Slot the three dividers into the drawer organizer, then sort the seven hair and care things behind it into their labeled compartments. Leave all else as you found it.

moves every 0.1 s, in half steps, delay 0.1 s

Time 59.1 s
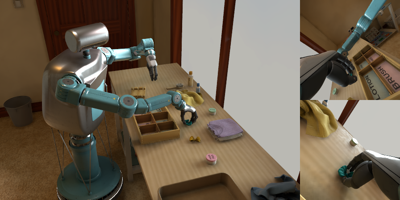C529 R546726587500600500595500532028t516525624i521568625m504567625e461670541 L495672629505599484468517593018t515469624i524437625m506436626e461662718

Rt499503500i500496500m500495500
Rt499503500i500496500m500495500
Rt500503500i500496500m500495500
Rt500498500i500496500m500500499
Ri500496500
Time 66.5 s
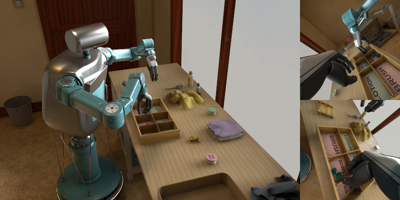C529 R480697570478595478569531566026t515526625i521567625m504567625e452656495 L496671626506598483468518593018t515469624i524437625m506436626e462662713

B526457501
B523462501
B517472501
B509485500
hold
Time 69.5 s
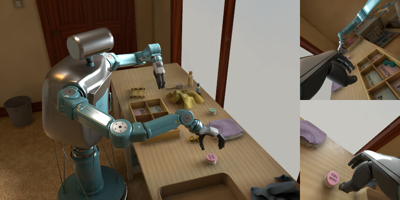C529 R562704499517599500599483498062t515509625i521585625m504585625e461662473 L505672601505599484468517593018t515469624i524437625m506436626e470662689

R500512502
hold
hold
hold
hold
R504514510
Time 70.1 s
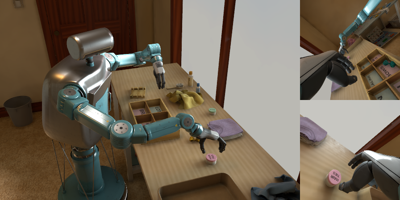C529 R562707499517599500599483498062t515509625i521585625m504585625e462664474 L505672601505599484468517593018t515469624i524437625m506436626e470662689

R507530519
R508544521
R507548517
R504546510
R501542504
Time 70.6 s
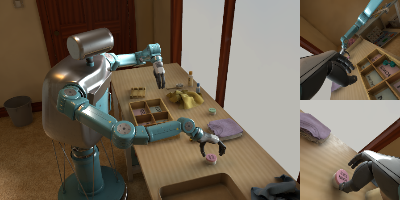C529 R564717503517599500599483498062t515509625i521585625m504585625e463667479 L505672601505599484468517593018t515469624i524437625m506436626e470662689

R500528500
R500516502t500503500i500497500m501497500
R500508500t500505500i500495500m501495500
R500504500i500495500m500495500
Rt500504500i500495500m500495500
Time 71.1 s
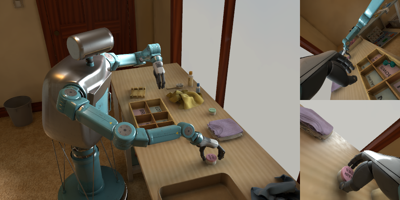C529 R564722503517599500599483498056t515511625i521582625m504582625e463671481 L505672601505599484468517593018t515469624i524437625m506436626e470662689

Rt500504500i500495500m500495500
Rt500504500i500495500m500495500
R500500500t500504500i500495500m500495500
Rt500501500i500499500m500499500
Rt500506499i500498499
R500496500t501512498i500495499m500498499
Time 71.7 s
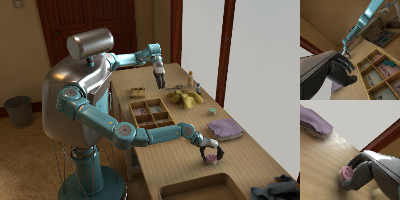C529 R564722503517599500599483498048t515514625i521576625m504576626e463671481 L505672601505599484468517593018t515469624i524437625m506436626e470662689

R498476500t501514498i499492499m500496499
R494452503t501512498
R476436516500492500500t500513498i499490499m500494499e490472463
R452432530500482500500e479472449
R430448542500474500500e466484445
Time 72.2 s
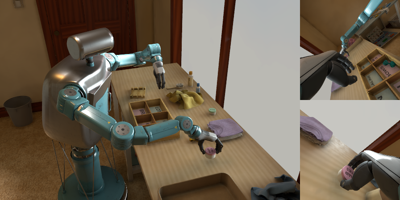C529 R560712506517598500598483502045t515516624i521576625m504576625e462667477 L505672601505599484468517593018t515469624i524437625m506436626e471662689

R415466553500470500500e461494448
R408480558500468502500e462498454
R407484560500466502500e465498459
R407484560500466502500
R407484560500466502500
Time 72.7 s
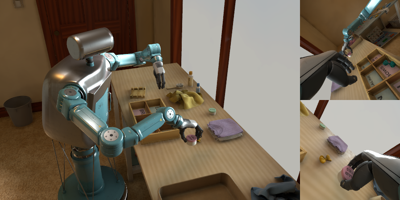C529 R538703520517598505594482529045t515516624i521576625m504576625e453665464 L505672601505599484468517593018t515469624i524437625m506436626e470662689

R407482560500466502500
R408482558502466502500
R408484558502466502500
R407484560500466502500e490492488
R407482560500466502500e497488492
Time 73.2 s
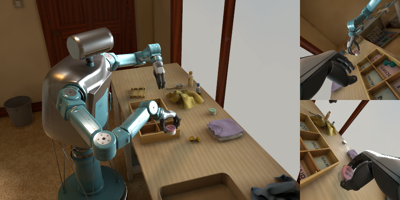C529 R513699536515598510581482556045t515516624i521576625m504576625e446664458 L505672601505599484468517593018t515469624i524437625m506436626e470662689

R409482560500466502500e502490498
R410486558500466502500e505496503
R416496555500468502500e507502507
R438518541500476502500
R464538524500488500500
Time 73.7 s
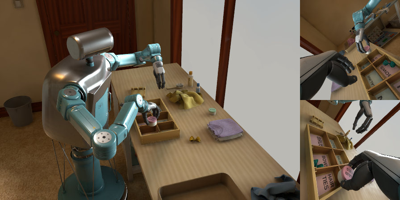C529 R490696552511599513561483577045t515516624i521576625m504576625e447663458 L505672601505599484468517593018t515469624i524437625m506436626e470662689

R484538511
R494526503502498502500
R500512500
R502504500500500500500
R500500500
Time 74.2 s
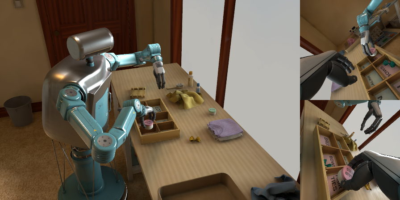C529 R487703554510598514558483580045t515516624i521576625m504576625e446668459 L505672601505599484468517593018t515469624i524437625m506436626e470662689

hold
R500502500
R502518500
R502536500
R502548500
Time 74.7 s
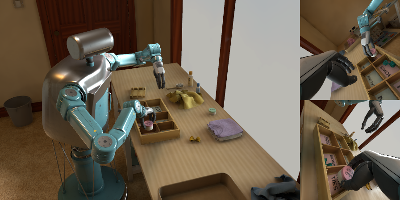C529 R487706554510598514558483579045t515516624i521576625m504576625e445669459 L505672601505599484468517593018t515469624i524437625m506436626e470662689

R500552500
R500552500
R500546500
R500534500
R500522498t500510499i500493499m500496499
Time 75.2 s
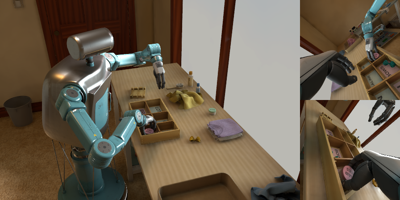C529 R487718554510598514558483579045t515516624i521576625m504576625e442675460 L505672601505599484468517593018t515469624i524437625m506436626e470662689

R500510500t500503500i500498500m500499500
Rt500499500i500501500m500501500
Rt500499500i500502500m500502500
Rt500499500i500502500m500502500
Rt500498500i500502500m500503500
Rt500497500i500503500m500503500
Rm500503500
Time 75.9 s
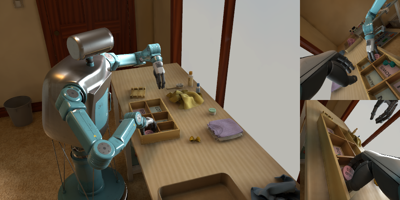C529 R487720554510598514558483579052t515513624i521579625m504580625e442677460 L505672601505599484468517593018t515469624i524437625m506436626e470662689

Rt500499500
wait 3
R500478500 L519506505500492500500t500507500i500494500m501494499
R500454498e513472494 L540514510500482500500t500512500i500488500m501488499
R501428492e514454488 L563520514500472500500t500517500i500484500m500484499
R501412480500502500500 L580524517500466500500t500514500i500486500m500486500
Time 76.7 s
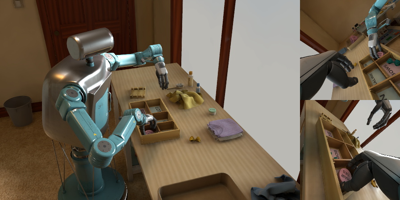C529 R487714553510598514558483579054t515512624i521581625m504582625e443674459 L511674603507599484460517590033t515477624i524429625m507429625e470663689

R503416455500504500500 L586528518500464500500
R503432431500504500500 L586528518500462498500
R504448412500506500500 L586528518500460498500
R505458406500506500500 L586528518502462498500
R506462404500506502500 L588528520502462498500
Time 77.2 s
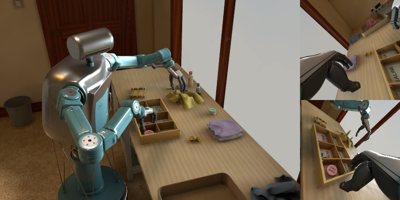C529 R487695537511598514561482577055t515512624i521581625m504582625e435660449 L534681607511599487432517571056t515488624i524418625m506418625e473666686

R505464406500506502500 L588528520500462498500
R503470420 L588528518500460500500
R502478437500504500500 L588528518500460500500
R503486459 L588528518502462498500
R502492477 L588528518502462498500
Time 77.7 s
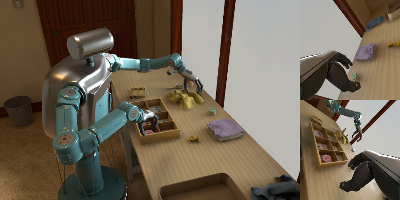C529 R488687516512598514565482574055t515512624i521581625m504582625e418652441 L557689613514599492411517543056t515488624i524418625m506418625e480670677

R500498490 L588526520500462498500
L588528518500462498500
L582532517502460498500
L573538514502462498500
L552548510500476498500
